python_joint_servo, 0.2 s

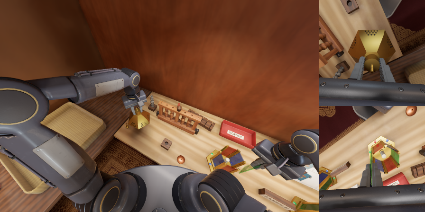R joints -28 -49 -32 128 -44 96 59, 146 -382 288, 0 0 -100, 84 54 0, 2. L joints -17 21 5 100 -22 68 58, 422 124 279, 0 0 -100, -45 89 0, 31. Torso joints 578. Base. Head 0 50. Camera 47 0 769, 64 0 -77, 0 -100 0
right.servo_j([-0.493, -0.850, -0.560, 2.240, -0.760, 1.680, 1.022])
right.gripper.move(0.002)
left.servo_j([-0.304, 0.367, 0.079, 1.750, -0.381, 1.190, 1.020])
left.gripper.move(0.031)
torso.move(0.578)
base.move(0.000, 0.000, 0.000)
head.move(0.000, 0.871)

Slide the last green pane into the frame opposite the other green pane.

right.servo_j([-0.533, -0.808, -0.674, 2.199, -0.816, 1.622, 0.981])
right.gripper.move(0.000)
left.servo_j([-0.304, 0.366, 0.079, 1.749, -0.381, 1.191, 1.020])
left.gripper.move(0.000)
